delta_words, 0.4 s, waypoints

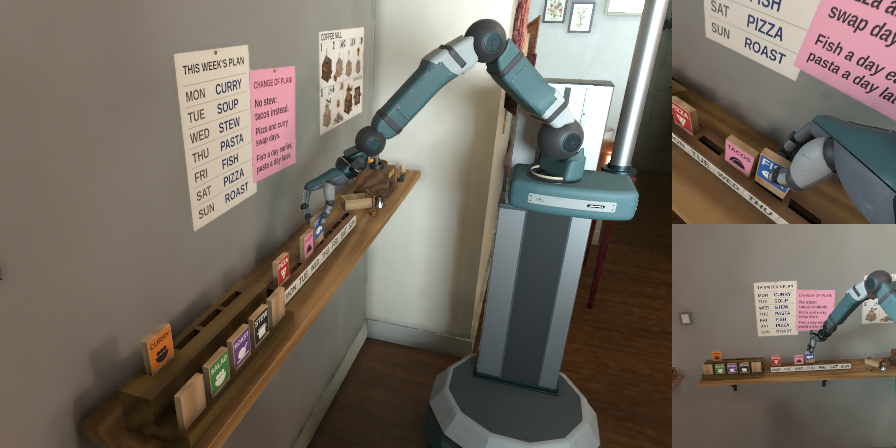R -47 493 1191, -10 93 -34, -96 0 26, 9, tips 15 34 125, 21 59 125, 4 57 126. Base. Camera 607, 0 39 92, 100 0 0

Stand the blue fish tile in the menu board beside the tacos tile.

R right 2 down 17 away 3 tipaway 0 close 9t499505498i500498499m500497499 B500500500
